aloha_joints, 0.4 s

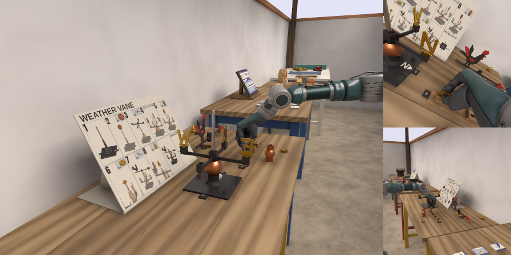R joints 81 35 -88 79 74 -48 31, 675 -59 68, -6 16 -99, 94 35 0, 0, tips 15 37 124, 23 51 126, 6 52 125, -10 40 64, -21 39 58. Torso joints 611. Base. Camera 121 753 429, 69 -67 -28, -70 -72 -2
[1.421, 0.615, -1.544, 1.379, 1.298, -0.838, 0.539, 0.00, 0.015, 0.037, 0.124, 0.023, 0.051, 0.126, 0.006, 0.052, 0.125, -0.010, 0.040, 0.064, -0.021, 0.039, 0.058, 0.611, 0.000, 0.000, 0.000]

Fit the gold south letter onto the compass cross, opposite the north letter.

[1.439, 0.622, -1.532, 1.392, 1.309, -0.863, 0.538, 0.00, 0.016, 0.051, 0.119, 0.022, 0.047, 0.123, 0.005, 0.047, 0.122, -0.010, 0.040, 0.061, -0.020, 0.040, 0.055, 0.611, 0.000, 0.000, 0.000]
